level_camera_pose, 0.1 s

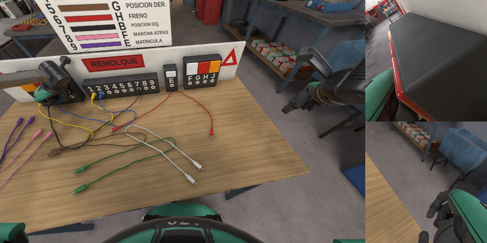R 345 310 303, -16 97 20, 77 -1 64, 13, tips 17 27 106, 17 67 107, 6 44 74, -9 40 66, -21 39 59. L -562 419 441, -15 97 18, 99 14 5, 0, tips 17 -36 106, 18 -56 108, 7 -45 63, -11 -44 55, -22 -42 51. Base. Head 0 46. Camera 452, 0 79 61, 100 0 0
R586578326484597520577499564013t500500500i500500500m500500500r500500500l500500500 L360605360485597518599514505000t500500500i500500500m500500500r500500500l500500500 B500500500 E500500

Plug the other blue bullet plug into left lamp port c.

R586578326484597520577500564013 L360605362486597518599514505000t504480487i505519486
